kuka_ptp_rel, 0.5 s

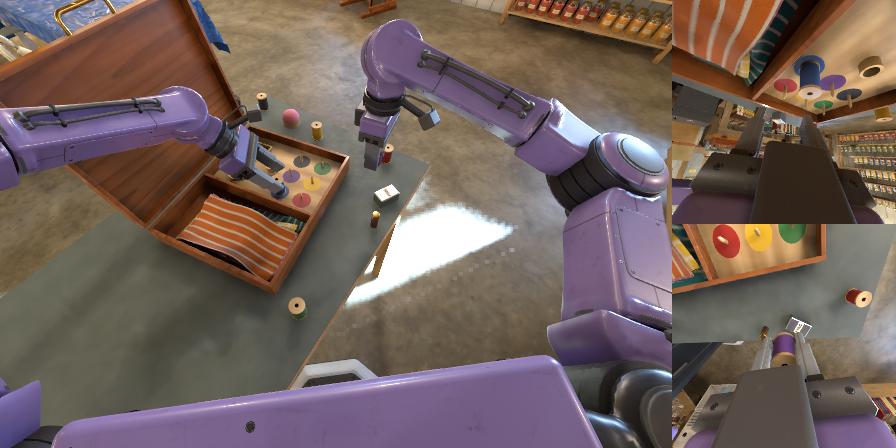R joints 91 35 100 88 -45 -125 39, 543 -142 162, 0 0 -100, 85 -52 0, 30. L joints 118 32 47 88 -8 -56 118, 557 74 116, -1 -61 -79, 100 -8 4, 50. Torso joints 682. Base. Camera 119 -8 584, 53 -7 -84, -12 -99 0

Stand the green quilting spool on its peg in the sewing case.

R: PTP_REL {A1 0.22, A2 -0.02, A3 -0.04, A4 0.04, A5 0.24, A6 -0.14, A7 0.18}
R: GRIP(25.6)
L: PTP_REL {A1 8.98, A2 -0.69, A3 -1.83, A4 13.00, A5 -8.02, A6 -2.08, A7 -1.20}
SET_torso({t1 -1.3})
